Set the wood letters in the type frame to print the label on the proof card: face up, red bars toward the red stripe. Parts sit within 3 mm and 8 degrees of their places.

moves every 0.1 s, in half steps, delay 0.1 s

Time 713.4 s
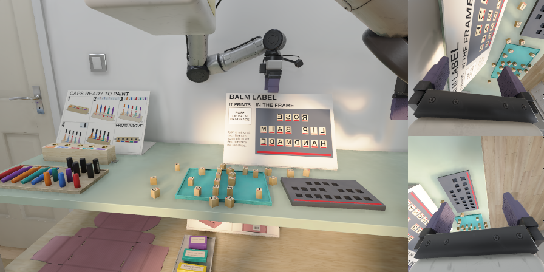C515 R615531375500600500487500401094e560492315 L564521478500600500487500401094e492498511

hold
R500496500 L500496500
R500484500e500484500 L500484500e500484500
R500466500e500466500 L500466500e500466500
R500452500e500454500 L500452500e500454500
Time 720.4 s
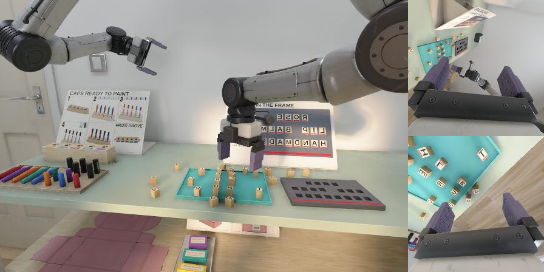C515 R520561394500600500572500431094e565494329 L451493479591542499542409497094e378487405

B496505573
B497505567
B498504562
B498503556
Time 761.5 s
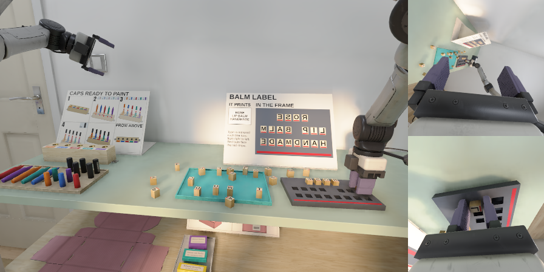C515 R612586401500600500491500400029e592477353 L413493466585542532540409512094e372487371

R499456502500500500503
R498460507500492500500
R488480518500480500500
R470494537500462500500
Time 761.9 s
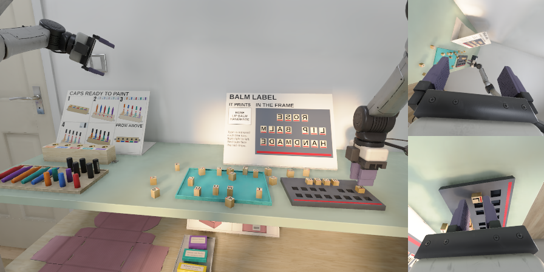C515 R611579403500600500497500400032e595472350 L413493466585542532540409512094e372487371

R460498554498444500500
R449500569500428500500
R443500576500418500500
R440500579500414500500
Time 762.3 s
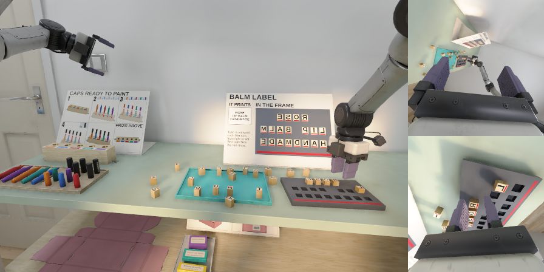C515 R601579416500600500544500410032e594475358 L413493466585542532540409512094e372487371

R442500581500416500500
R448504573500422500500
R454510561500434500500
R468512543500452500500
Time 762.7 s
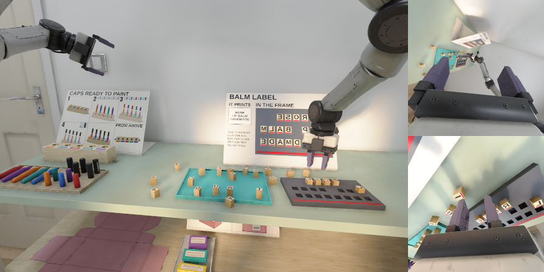C515 R590580431500600500585500447032e591479370 L413493466585542532540409512094e372487371

R480512528500470500500e492506533
R492508510500486500500
R497502505
hold
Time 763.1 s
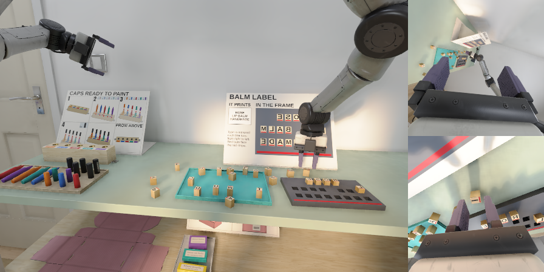C515 R587581435500600500592500460032e590480374 L413493466585542532540409512094e372487371

hold
R500516498
R500532498500500500477
R498532499
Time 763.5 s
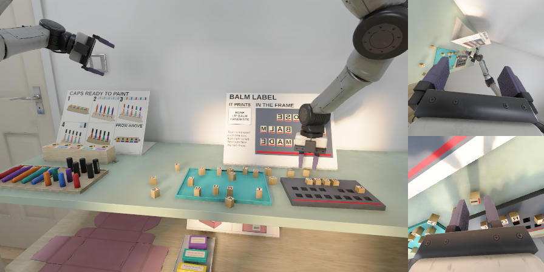C515 R588584435500600500591500459032e588482375 L413493466585542532540409512094e372487371

R498518500
hold
hold
hold
hold
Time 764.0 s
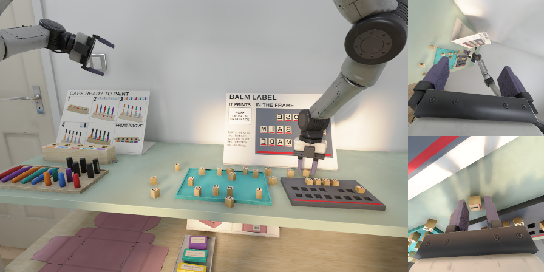C515 R587587435500600500591500459032e587483376 L413493466585542532540409512094e372487371

hold
R500500500500500500471
hold
hold
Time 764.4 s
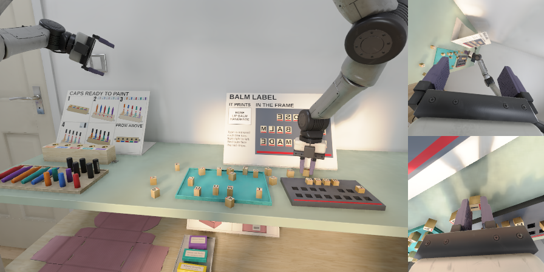C515 R587587435500600500591500459019e587483376 L413493466585542532540409512094e372487371

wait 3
R500476500
R500454498500502500500
R506448492500510500500
R510456483500520500500
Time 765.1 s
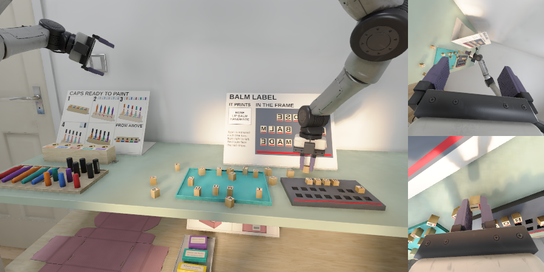C515 R587581434500600500591500458019e591479372 L413493466585542532540409512094e372487371

R518472465498538500500
R528484447498556500500
R537494433500572500500
R541498426502582500500
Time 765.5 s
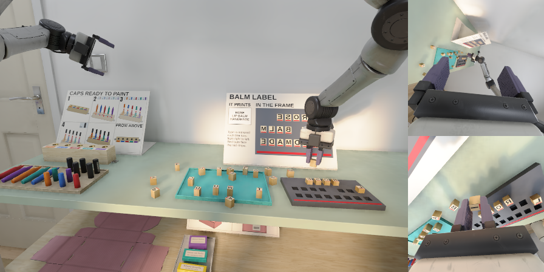C515 R592575426500600500574500432019e594476363 L413493466585542531540409512094e372487371

R542504421500586500500e510478442
R542506423500584500500
R540512430500576500500
R532518438500566500500
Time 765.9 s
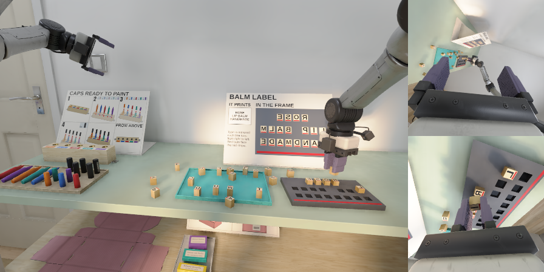C515 R600576410500600500522500402019e595472351 L413493466585542532540409512094e372487371

R522518457500548500500
R514514476500530500500
R506508490500514500500
R501504496
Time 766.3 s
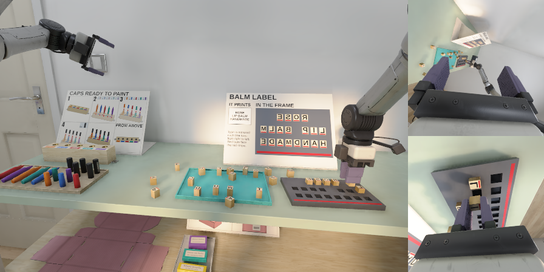C515 R605579402500600500491500400019e594473348 L413493466585542532540409512094e372487371

hold
hold
R500508502
R500518502
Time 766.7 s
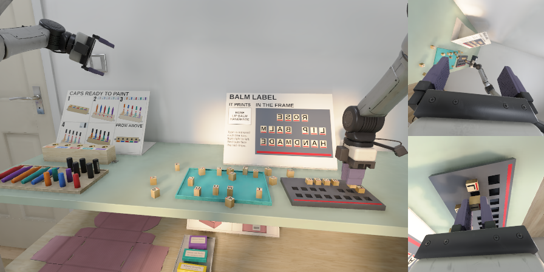C515 R605580402500600500490500400019e594473348 L413493466585542532540409512094e372487371

R498522500
R500522498
R500520500
R500518500
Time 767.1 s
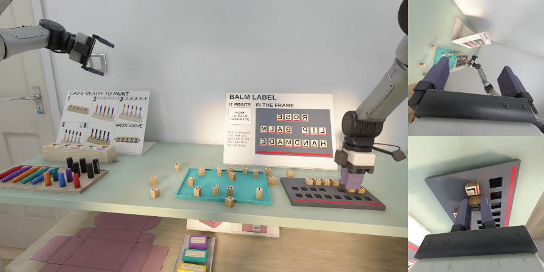C515 R605584402500600500490500400019e591476351 L413493466585542532540409512094e372487371

hold
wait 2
R500502500500500500510
hold
hold
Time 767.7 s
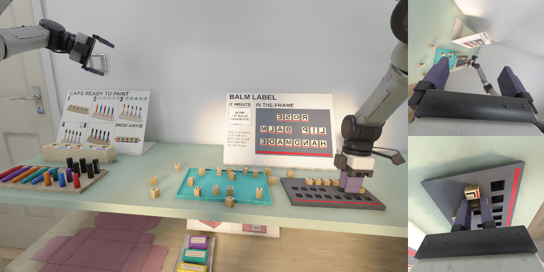C515 R605586402500600500490500400019e591477351 L413493466585542532540409512094e372487371

hold
hold
hold
R500498500
hold
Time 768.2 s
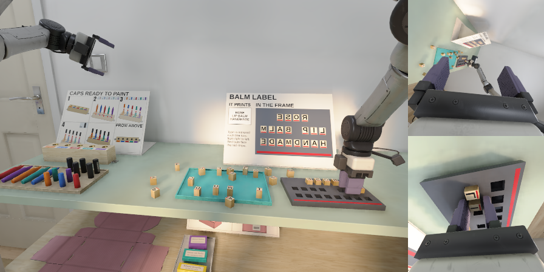C515 R605586402500600500490500400029e591477351 L413493466585542532540409512094e372487371

hold
hold
R500478500
R498456500500498500503
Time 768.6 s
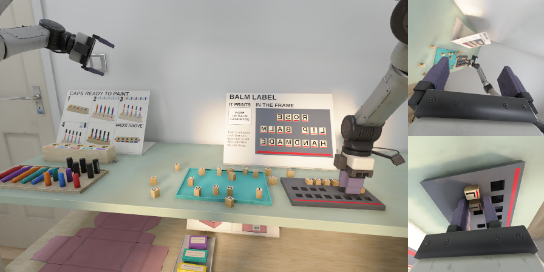C515 R604584402500600500490500400029e591476350 L413493466585542532540409512094e372487371

R489458499500492500500
R470478497500484500500
R436494500500470500500
R409500500500454500500
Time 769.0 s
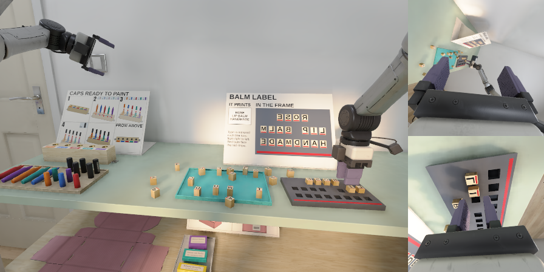C515 R598578402500600500502500400032e594472347 L413493466585542532540409512094e372487371

R386502498500442500500e493506496
R371502496500434500500
R365500497500430502500
R363500496500430502500
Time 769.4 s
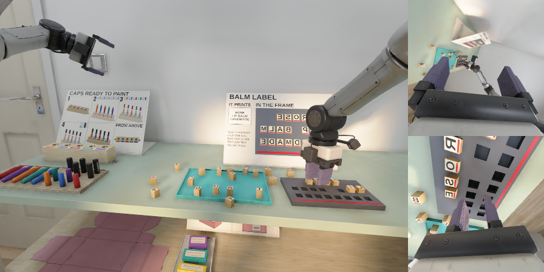C515 R573579401500600500546500411032e591475346 L413493466585542532540409512094e372487371

R365500497500430500500
R365500497500430500500
R364500500500430500500e466542527
R363500498500430500500
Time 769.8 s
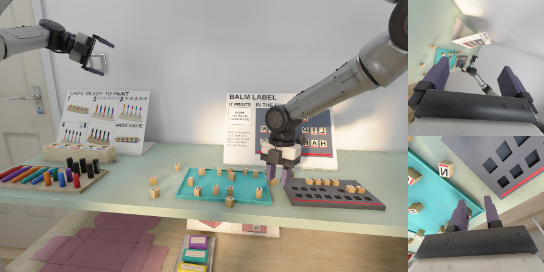C515 R545579401500600501584500445032e584483349 L413493466585542532540409512094e372487371

R365500497498430500500
R367500495498432500500
R365500497500432500500
R365500497500430500500e437546553
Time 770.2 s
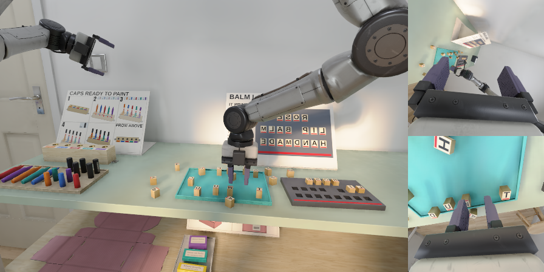C515 R516579400500600500600500493032e573493357 L413493466585542532540409512094e372487371

R365500497500430500500e433544560
R366500499500432500500
R365500497498430500500
R367500497498432500500
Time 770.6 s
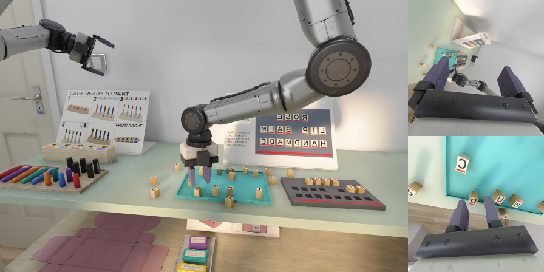C515 R488579400500600500591500542032e557502369 L413493466585542532540409512094e372487371

R380506498500438500500
R396510496500446500500e419518554
R425512498500462502500
R455510501500478502500
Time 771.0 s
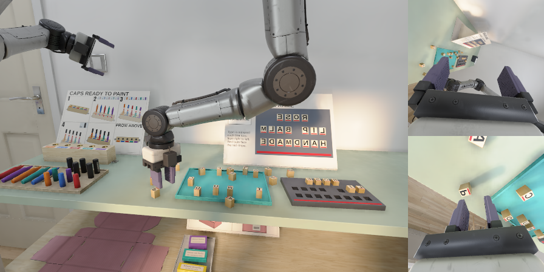C515 R466580400500600501568499573032e541506380 L413493466585542532540409512094e372487371

R481508497498490500500
hold
hold
R502500501500500500500
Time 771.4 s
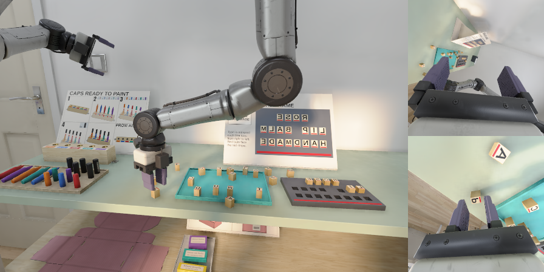C515 R464581399500600500564500577032e538507381 L413493466585542532540409512094e372487371

R500502502
R500516500
R502530500500500500477
R502528500
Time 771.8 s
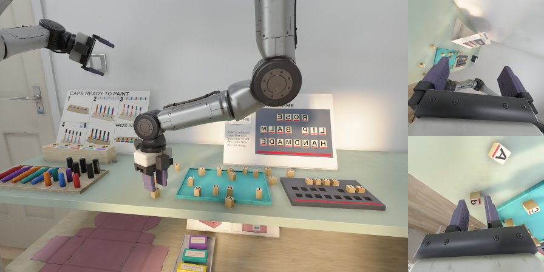C515 R464585400500600500564500577032e537507381 L413493466585542532540409512094e372487371

R500516500
hold
R500502498
R500502500500500500490
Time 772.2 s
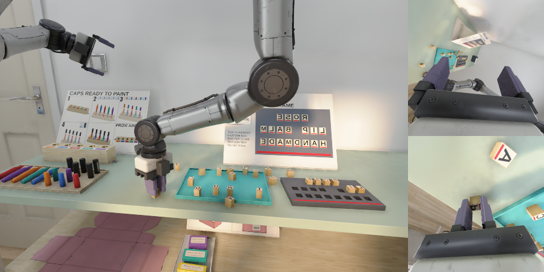C515 R464587400500600500564500577019e536507381 L413493466585542532540409512094e372487371

R500502500500500500491
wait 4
R500478500
R502456500
R515448500500508500500
R531456500500516500500
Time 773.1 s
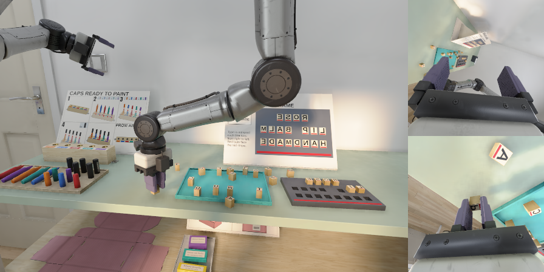C515 R464581400500600500564500576019e540507380 L413493466585542532540409512094e372487371

R558470502500532500500e558488477
R585482501500546500500e574484465
R610494503500558500500e584478450
R622500502500566500500e588470438
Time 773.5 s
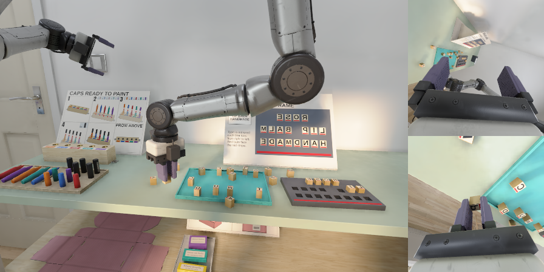C515 R478575400500600500582500557019e554503373 L413493466585542532540409512094e372487371

R627500503500568500500e583464438
R629500504500570500500e579460439
R629500504500570500500e572456442
R631502504500570498500e565454448
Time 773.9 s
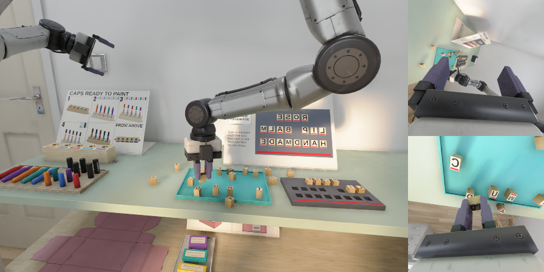C515 R504575400499600500599501511019e570495360 L413493466585542531540409512094e372487371

R629502504500570498500e560452452
R629502502500570500500e555452457
R629500502502570500500e550452460
R631500504502568500500
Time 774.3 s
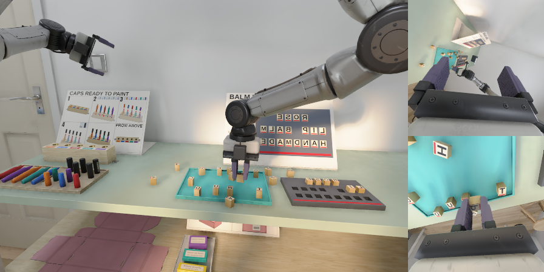C515 R531575401499600500592500461019e582485351 L413493466585542531540409512094e372487371

R629500504500568500500
R629500504500570500500
R629500502500570498500
R629500502500570498500
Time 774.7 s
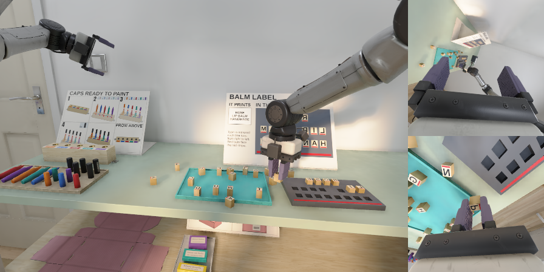C515 R558575402500600500561500421019e589477345 L413493466585542531540409512094e372487371

R627502505500568500500e526470496
R627506505500568500500e521476503
R617512505500562500500
R598518502500554500500
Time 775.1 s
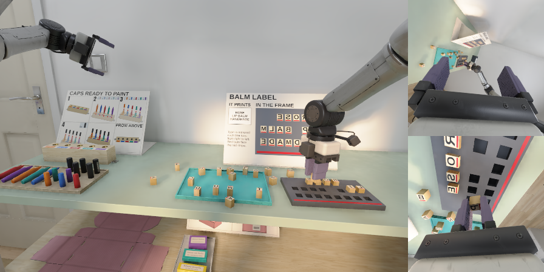C515 R585576402500600500516500401019e593472345 L413493466585542532540409512094e372487371

R568518501500538500500
R544514501500524498500
R519508501500512498500
hold
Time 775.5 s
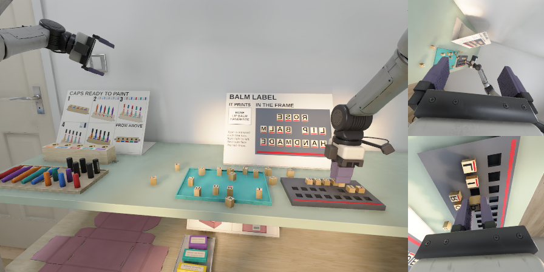C515 R598579403500600500491500400019e593474347 L413493466585542532540409512094e372487371

hold
hold
R500508500
R500518500
R500522500
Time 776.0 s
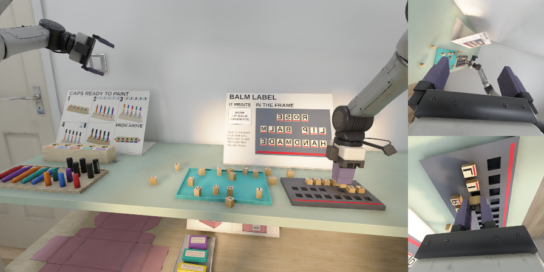C515 R598580402500600500490500400019e592475348 L413493466585542532540409512094e372487371

R500522500
R500518500
R500516500
R500510500
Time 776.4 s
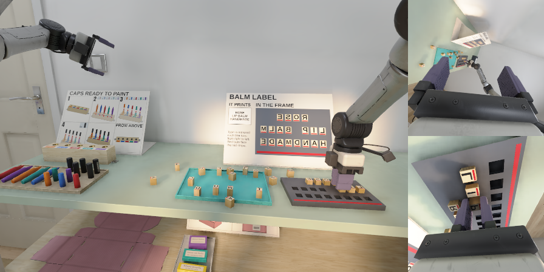C515 R598585403500600500490500400019e590478349 L413493466585542532540409512094e372487371

hold
hold
R500500500502500500510
hold
R500500500
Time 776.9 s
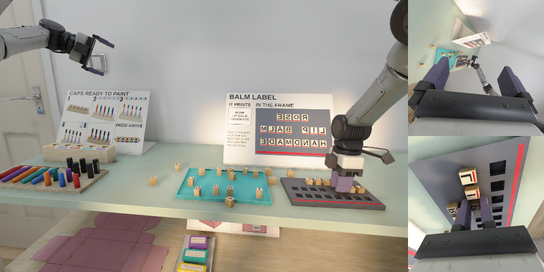C515 R598585403501600500490500400019e590478349 L413493466585542532540409512094e372487371

hold
hold
hold
R500476500
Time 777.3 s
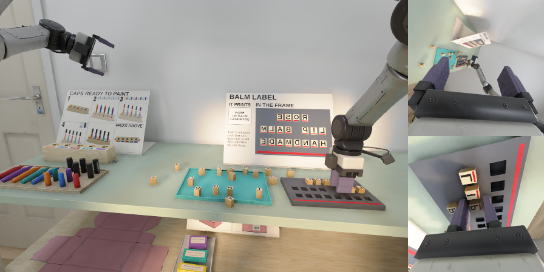C515 R598586403501600500490501400029e590478349 L413493466585542532540409512094e372487371

R498456500498498500503
R497462505498490500500
R489482515500480502500
R476494529500460502500
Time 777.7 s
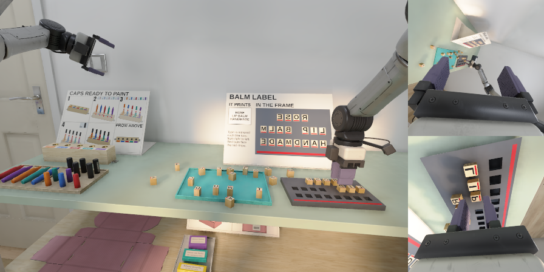C515 R597579404500600500498500400032e593474347 L413493466585542532540409512094e372487371

R468498537500440500500
R459500550500422500500e502508541
R452500556500414500500e502510547
R453500559500410500500e500512549
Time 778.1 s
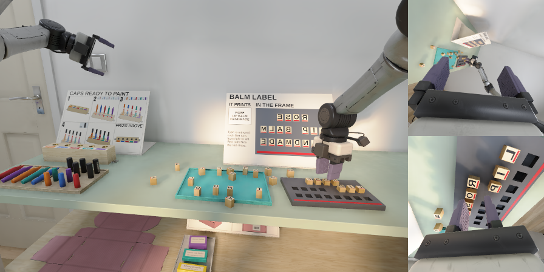C515 R589579413500600500547500412032e593475355 L413493466585542532540409512094e372487371

R451500558500408500500e496514550
R451500558500408500500e495512553
R453500557500410500500e493510555
R456506553500418500500
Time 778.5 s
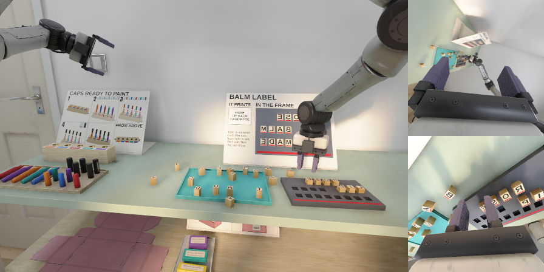C515 R579579425500600500591500459032e592478366 L413493466585542532540409512094e372487371

R462510545500428500500
R473512532500448500500
R485510520500468500500
R492508508500486500500
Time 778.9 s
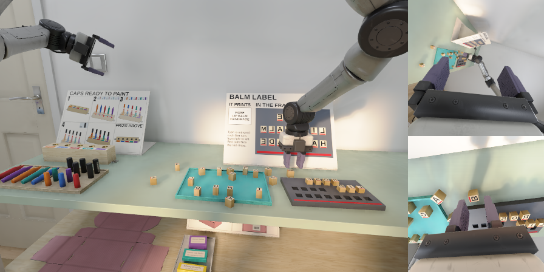C515 R573581433500600500600500498032e590480374 L413493466585542532540409512094e372487371

hold
hold
R502500500
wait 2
R500516500
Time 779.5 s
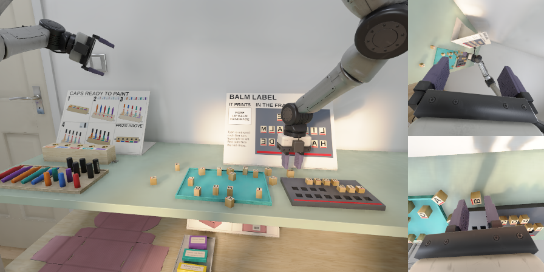C515 R573581433500600500600500500032e589481374 L413493466585542532540409512094e372487371

R502532500500500500477
R500530500
R500516500
R500506500
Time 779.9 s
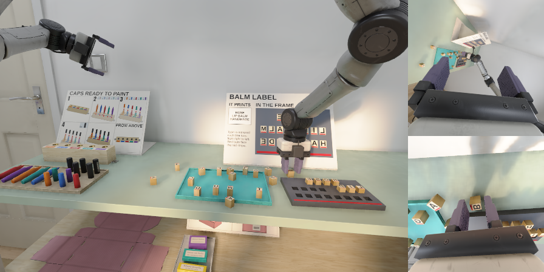C515 R573586433500600500600500500026e587483376 L413493466585542532540409512094e372487371

hold
R500502500500500500490
R500502500500500500491
R500502500500500500491
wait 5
R500478500
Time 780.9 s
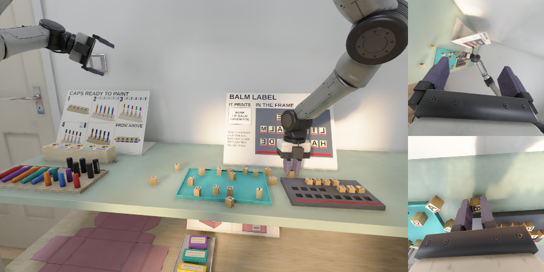C515 R573587433500600500600500500019e586483376 L413493466585542532540409512094e372487371

R500456500500498500500
R505448495500490500500
R508456483500476500500
R512470468500454500500
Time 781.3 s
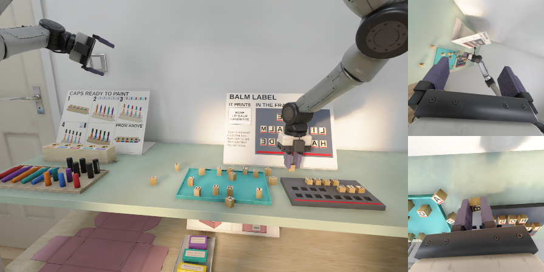C515 R574578432500600500600500505019e592478372 L413493466585542532540409512094e372487371

R521482453500434500500
R526492440498416500500
R530498432498404500500e534454481
R532502430500398500500
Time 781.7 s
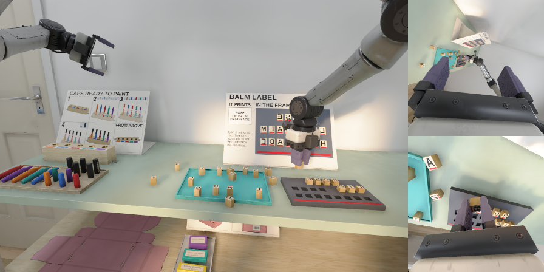C515 R578575422500600500585500553019e599470367 L413493466585542531540409512094e372487371

R534506431500400500500
R529514435500408500500
R524518447500420500500
R515516463500444500500
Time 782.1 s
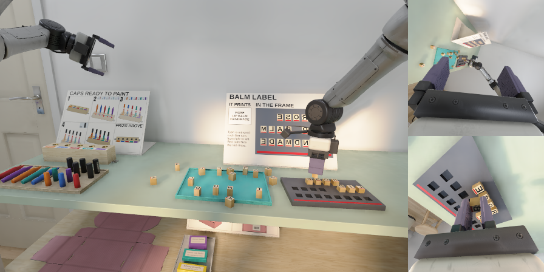C515 R584577408500600500532500595019e603464364 L413493466585542531540409512094e372487371

R512514476500464500500
R507508488500482500500
hold
hold
